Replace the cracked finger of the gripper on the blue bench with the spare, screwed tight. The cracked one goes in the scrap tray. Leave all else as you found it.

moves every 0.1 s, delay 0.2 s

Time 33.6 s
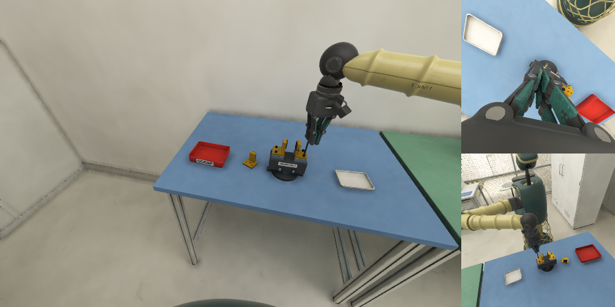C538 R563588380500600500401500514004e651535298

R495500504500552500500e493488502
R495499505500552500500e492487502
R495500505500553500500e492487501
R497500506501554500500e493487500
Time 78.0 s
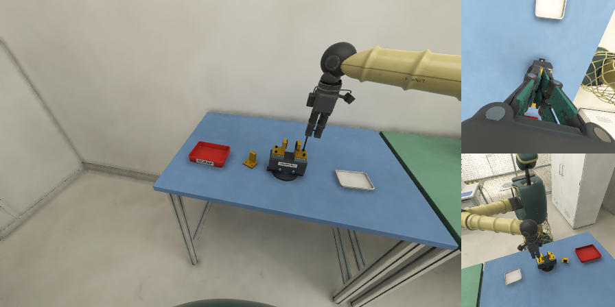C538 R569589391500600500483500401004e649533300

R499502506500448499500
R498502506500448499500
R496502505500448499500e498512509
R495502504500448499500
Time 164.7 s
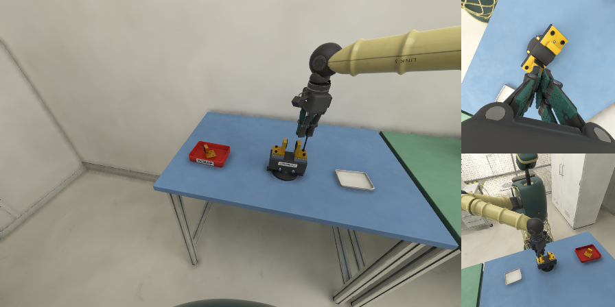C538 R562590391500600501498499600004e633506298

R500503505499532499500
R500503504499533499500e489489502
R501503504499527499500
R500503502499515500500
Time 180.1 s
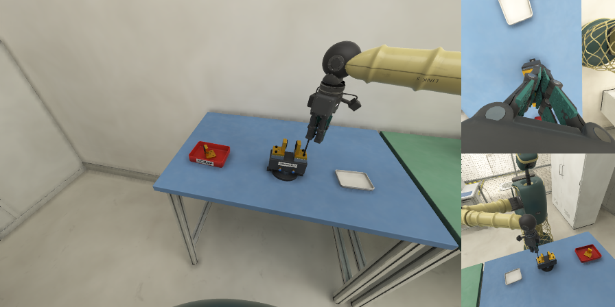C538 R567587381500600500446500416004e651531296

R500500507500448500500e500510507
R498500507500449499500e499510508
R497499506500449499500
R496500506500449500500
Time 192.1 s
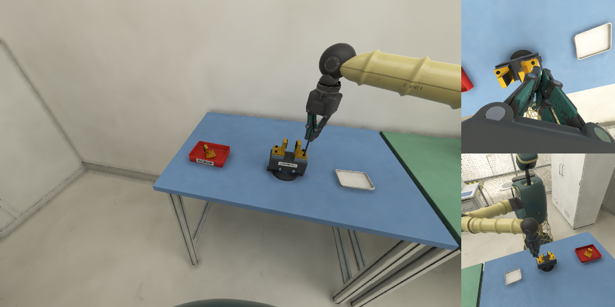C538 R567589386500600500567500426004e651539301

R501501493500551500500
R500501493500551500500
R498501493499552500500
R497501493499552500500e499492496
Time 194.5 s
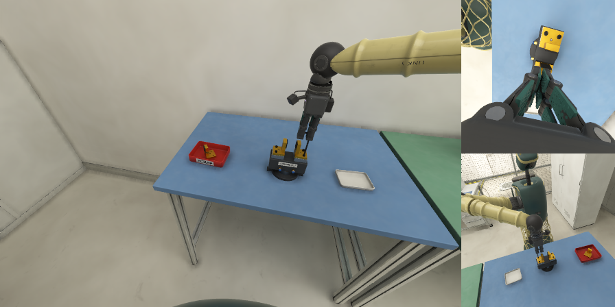C538 R560588385500600500519500598004e639511295

R502500493500446500500e514520501
R503499493500447500500e513520501
R505500494500447500500e512519500
R505500496499447500500e511518500
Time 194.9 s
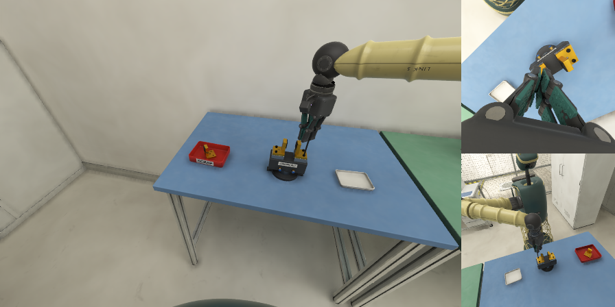C538 R561588381500600500442500581004e645519295

R506500497500448500500
R506500498500449499500
R506500500500449499500
R507500501500449500500
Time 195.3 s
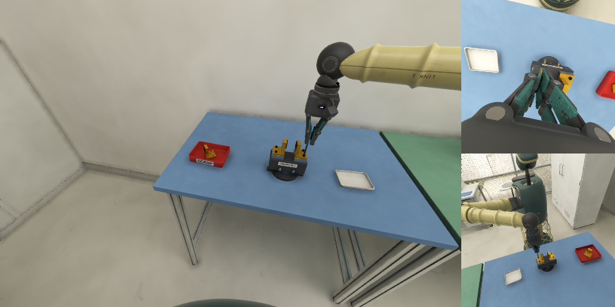C538 R563588380500600500401500516004e649525295

R506500502500449500500e507516502
R506500503500449500500e505516504
R505500505500449500500e503513504
R503500506500448500500e502511504
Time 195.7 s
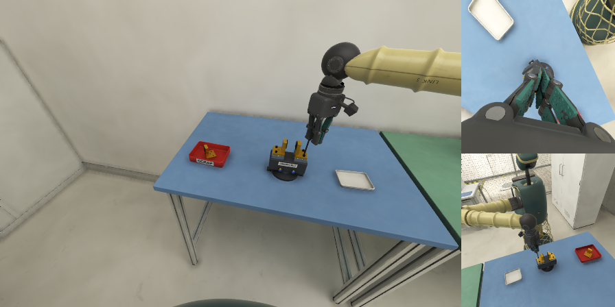C538 R566588380500600500418500443004e651532296

R502500506500449499500e501511506
R501500506500449499500
R500500507500449500500
R499500507500449500500
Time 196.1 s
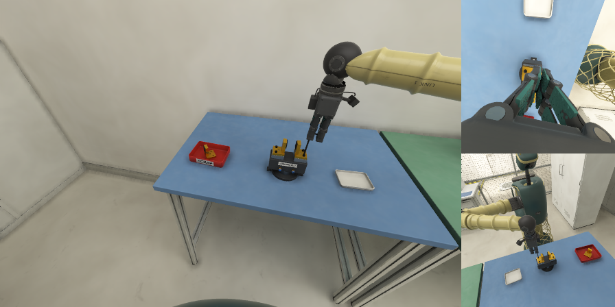C538 R568588383500600500480500402004e652536298

R497499506500449500500
R495500506500449499500
R495499506500449499500e497509509
R494500504500448500500e498512509
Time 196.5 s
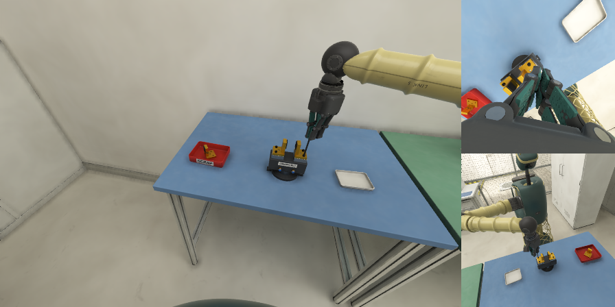C538 R567588386500600500554500416004e651539301

R493500503500447500500
R492500502500446500500
R491500500500447500500
R493500499500457500500
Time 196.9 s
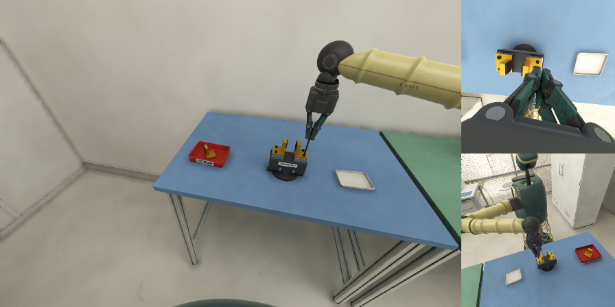C538 R565588388500600500598500479004e650543305

R497502499500476500500
R499503500500493500500
R500504500500503500500
R500504500500506500500
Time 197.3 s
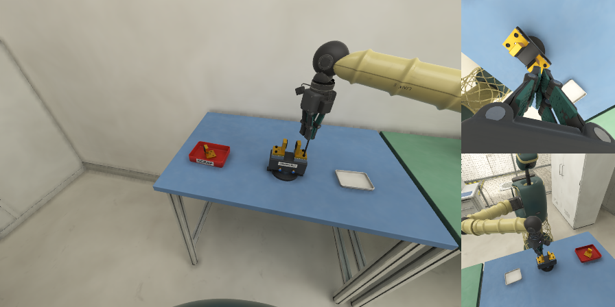C538 R563589388500600500595500530004e650545306

hold
hold
R503501500500523500500e502501498
R506501500500545500500
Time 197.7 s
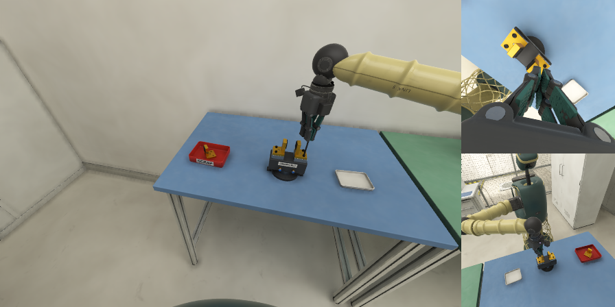C538 R563590388500600500597500525004e650545306

R507502499500552500500
R507502498500552500500
R506502496500553500500e503495493
R505502495500553500500e503495493
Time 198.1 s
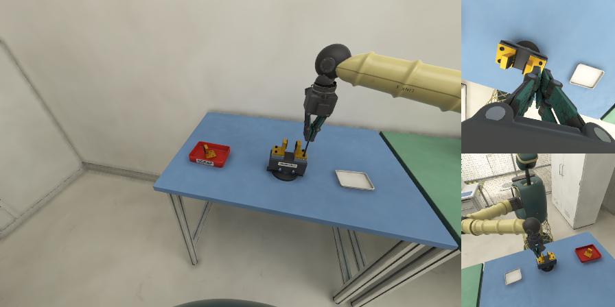C538 R565590388500600500594500465004e651542303

R504502494499552500500e502493493
R503502494499552500500e502493493
R501502493499551500500e502493493
R500502493500551500500e501492494
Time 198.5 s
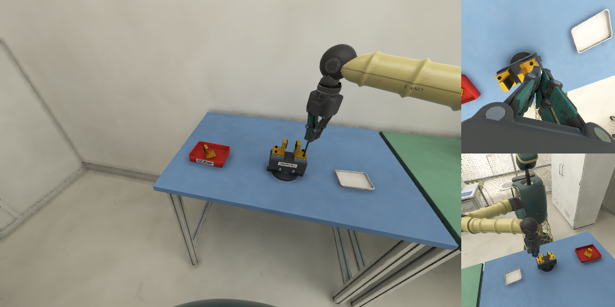C538 R568590385500600500541500409004e652539300

R499502492500551500500
R498502493499550500500
R496502494499550500500
R495502494499551500500e497490498
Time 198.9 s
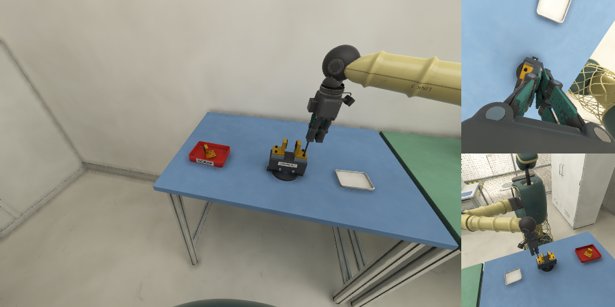C538 R568590382500600501467501406004e653535297

R494502495500551500500e497491498
R494502496499547500500e496490499
R494502498499543500500e495490500
R494502499499538500500e495491501
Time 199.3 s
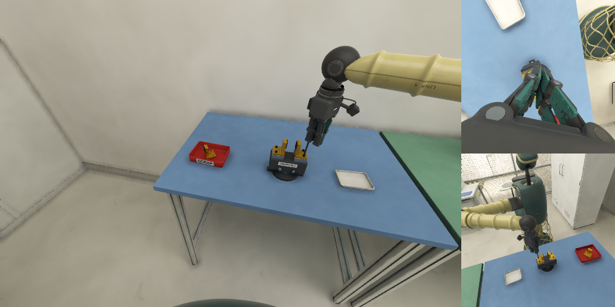C538 R566590380500600501412500453004e651531296

R495502499500534500500
R495503500500531500500
R495503500500531500500
R495503501500531500500
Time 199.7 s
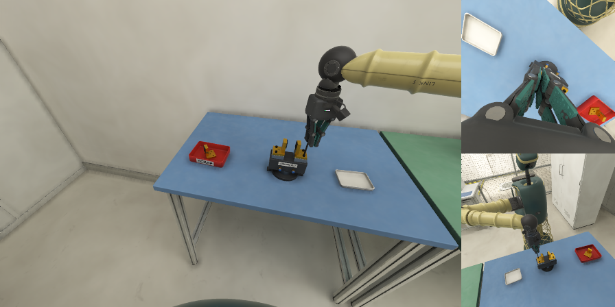C538 R564590380500600501400500505004e649527296

R496503501499531500500
R496503502499532500500e495494502
R496503502500532500500
R496503502500532500500
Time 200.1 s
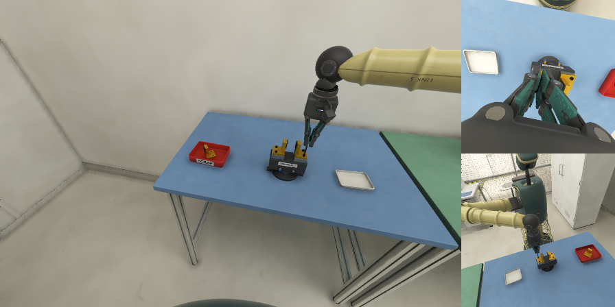C538 R562590380500600500412500548004e647523296

R496503503500533500500
R497503503499533499500
R497503503499531499500
R498503502500522499500
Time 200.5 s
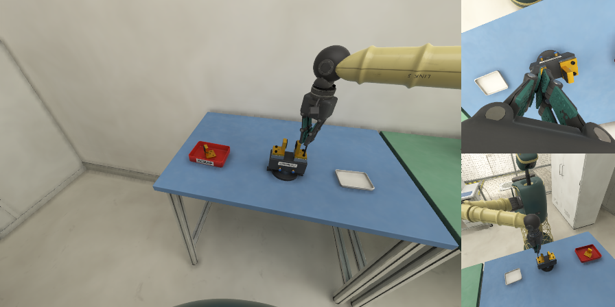C538 R561590381499600501442499581005e644519296

R499503501
R499503501499504500500
hold
R499503500
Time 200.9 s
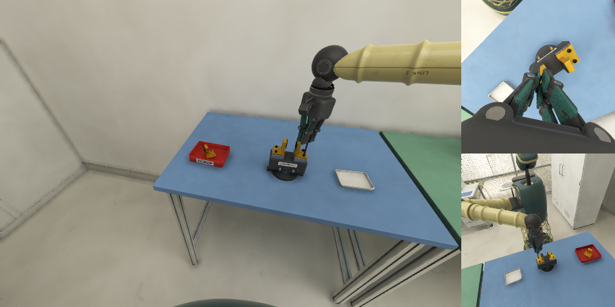C538 R560590382500600501461499592006e643517296

R499503500499502499500
R500502499499492499500e502506503
R501500497499481500500
R500500497499484500500
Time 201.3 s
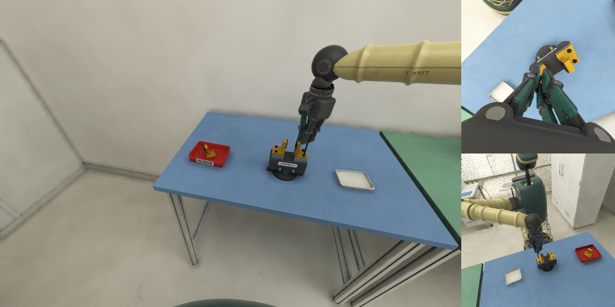C538 R560590382500600501455499590005e644518296

hold
hold
R499500500
hold
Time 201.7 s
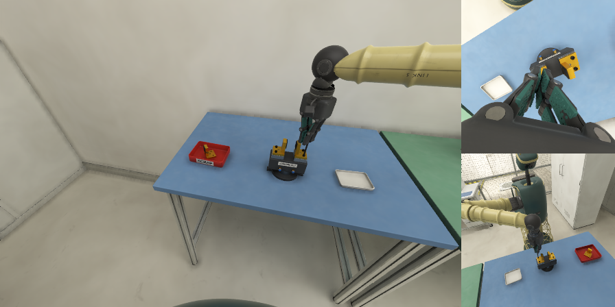C538 R561590381501600500444500583004e644519296

hold
hold
hold
R499500500500500500522
hold
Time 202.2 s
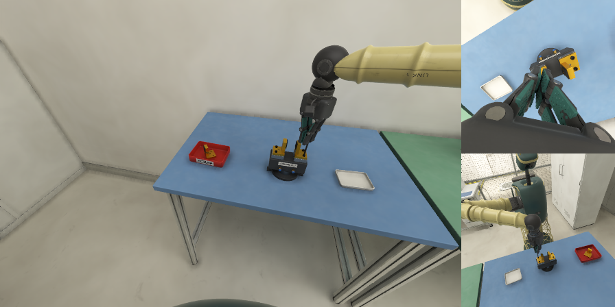C538 R561590381500600500443500582004e644519296

hold
hold
hold
hold
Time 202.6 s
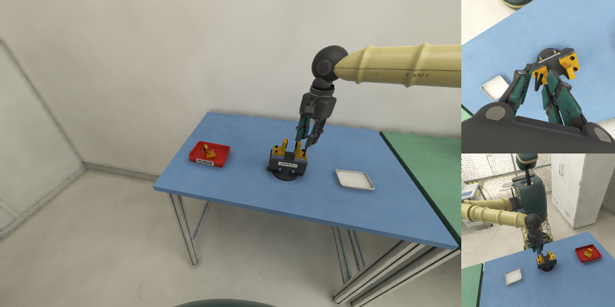C538 R560590381500600500443500582028e644519296

R500496500
R500491500500498500500
R500485499501494501500
R500482498502487501500
R502483497505476502500
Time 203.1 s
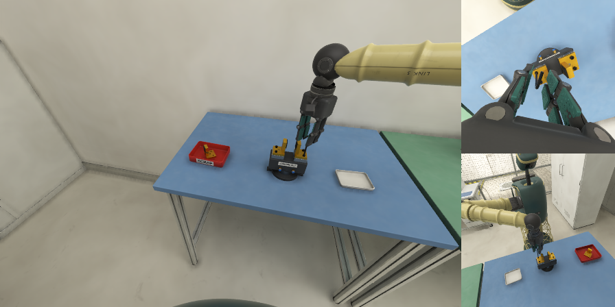C538 R561587381500600500442500581028e645519295

R503487497508465503500
R505492497510456502500
R505496496512452501500e523525485
R504499496514450499500
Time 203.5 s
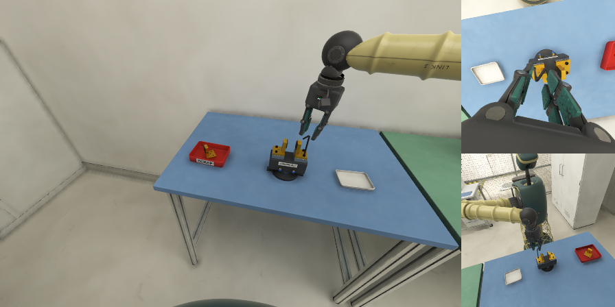C538 R562581380495599509414491550028e651523290

R504501495515450497500
R504501495516450496500
R504501496517451494500
R505502496519452492500
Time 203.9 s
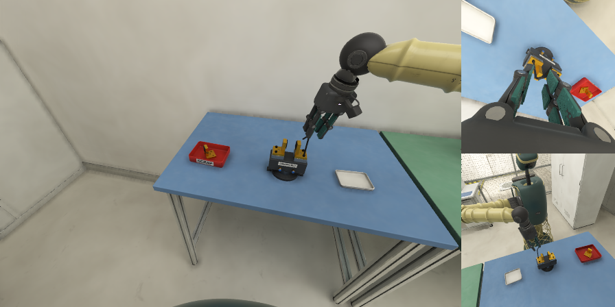C538 R563580378486596522403491476028e660533282

R505501496520453491500e518526480
R504501496520455490500
R504502496521457488500
R504501496522457486500
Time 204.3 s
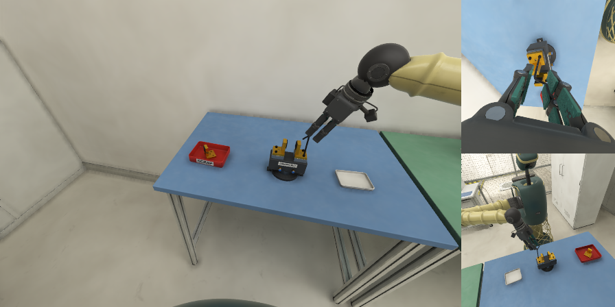C538 R566581377476590535444517419028e667544274

R504501496523458485500
R504501496524459484500
R505501496525461482500
R504501495526462481500
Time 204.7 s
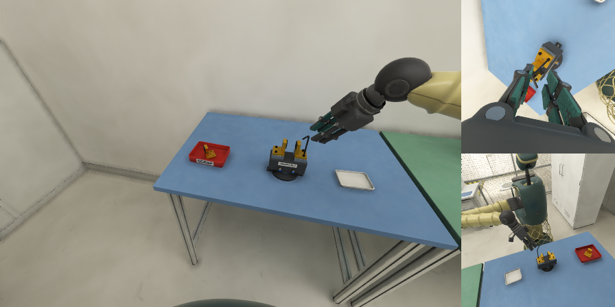C538 R568582375468582547507552415028e673552265

R504501495527463480500
R504502496528464479500
R504503497529466477500
R503503497530467476500
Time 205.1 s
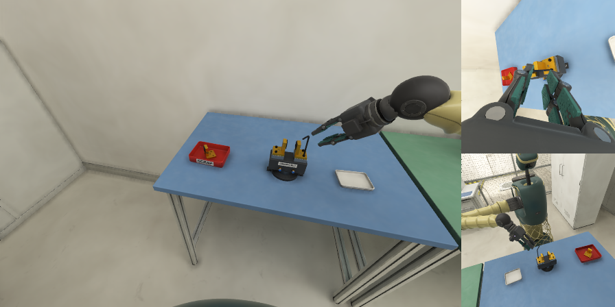C538 R570582373461572558563567460028e677559254

R503504496530469475500
R503507497531471474500
R501512499529474475500
R498516501524480479500
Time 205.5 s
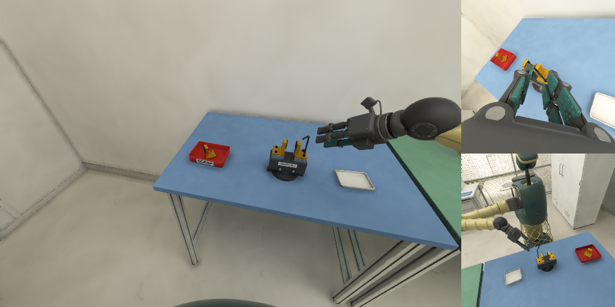C538 R571584372454559567588541524028e679566245

R497517502518486485500
R496518503511492491500
R496515503505496495500e500507504
R496510502e500505504
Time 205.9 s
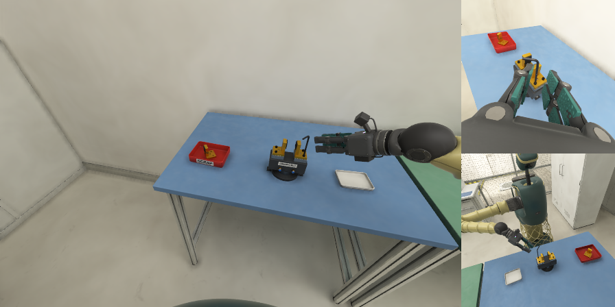C538 R571591372451550571583504555028e680570242

R498505501
hold
hold
R494503506
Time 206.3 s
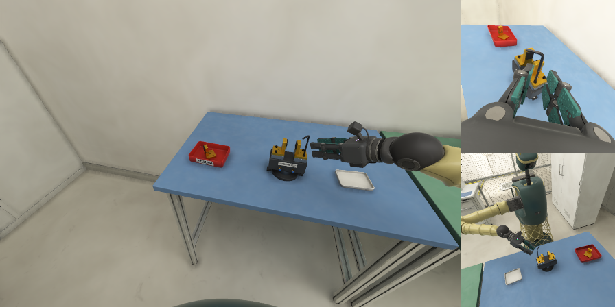C538 R570594373450549572582500557028e680571244

R490506512
R491505514
R495502511
R498500506
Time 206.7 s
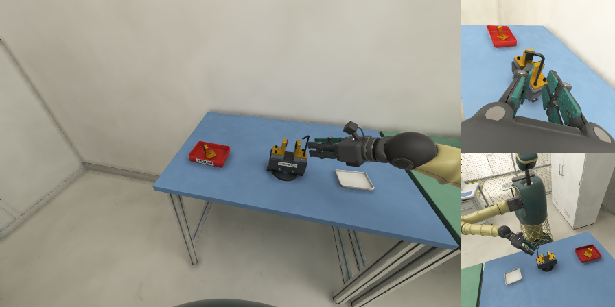C538 R567596376450549571582500557028e679569249

hold
hold
hold
R500499500501500500472
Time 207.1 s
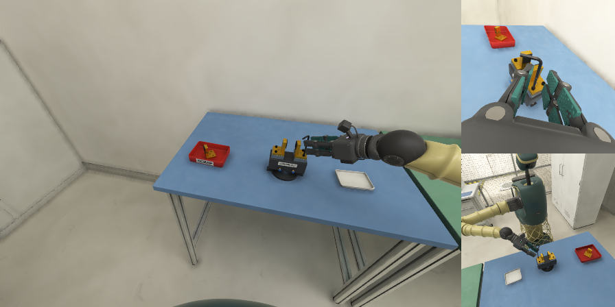C538 R567596379451549572582500557028e678568251

hold
R499500500500500500500
hold
hold
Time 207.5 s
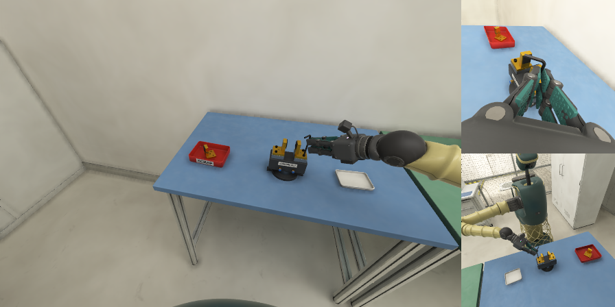C538 R567596379450549572582500557005e678569251

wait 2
R500498499
R500495498
R501491495
R503488491499500500500
R507485487497500500500
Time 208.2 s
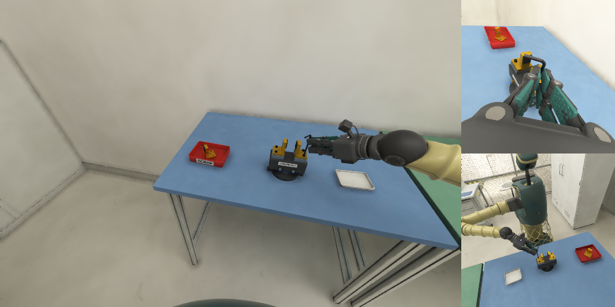C538 R567595378450549572582500557005e679568250

R512483482494501500500
R517484479492501500500
R521489481487502499500
R523495484482503499500
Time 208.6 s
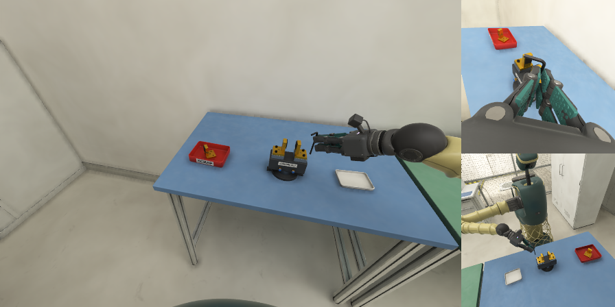C538 R571589372451553569583503556005e680569242

R521501491478504498500
R519505497475505497500
R515510504472506496500
R510514509471507496500
